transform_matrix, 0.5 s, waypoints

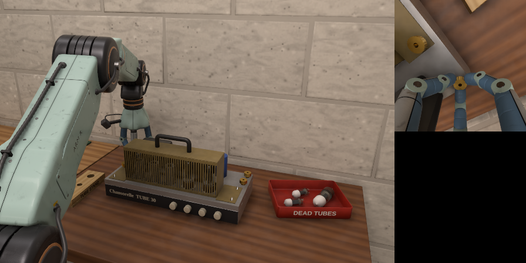R 606 207 953, 1 1 -100, 90 44 1, 14, tips 0 -16 146, 14 7 146, -12 7 146. Base. Camera -232 -325 1408, 87 34 -37, 37 -93 0
matrix: -0.437 0.899 0.005 0.606 0.899 0.437 0.006 0.207 0.004 0.007 -1.000 0.953; gripper: 0.014; thumb: 0.000 -0.016 0.146; index: 0.014 0.007 0.146; middle: -0.012 0.007 0.146
base: 0.000 0.000 0.000

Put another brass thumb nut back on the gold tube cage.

matrix: -0.556 0.831 0.005 0.535 0.831 0.556 0.004 0.216 0.001 0.006 -1.000 0.982; gripper: 0.000; thumb: 0.000 -0.006 0.141; index: 0.001 0.001 0.139; middle: 0.001 0.000 0.139
